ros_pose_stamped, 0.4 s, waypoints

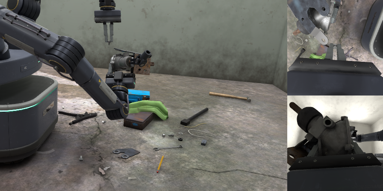R 528 42 394, -1 67 74, -98 15 -16, 77. L 455 136 465, 13 -19 -97, -99 -7 -11, 11. Camera 612 -1168 612, 1 96 -28, 100 2 9
right_pose: {position: {x: 0.5282, y: 0.0417, z: 0.3943}, orientation: {x: -0.286, y: 0.221, z: 0.585, w: 0.726}}
right_gripper: {position: 0.0772}
left_pose: {position: {x: 0.4547, y: 0.1356, z: 0.4651}, orientation: {x: 0.724, y: -0.680, z: 0.110, w: 0.025}}
left_gripper: {position: 0.0107}

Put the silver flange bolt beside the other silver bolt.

right_pose: {position: {x: 0.5278, y: 0.0432, z: 0.3996}, orientation: {x: -0.295, y: 0.212, z: 0.581, w: 0.728}}
right_gripper: {position: 0.0674}
left_pose: {position: {x: 0.4339, y: 0.1881, z: 0.4349}, orientation: {x: 0.479, y: -0.871, z: 0.106, w: -0.024}}
left_gripper: {position: 0.0000}
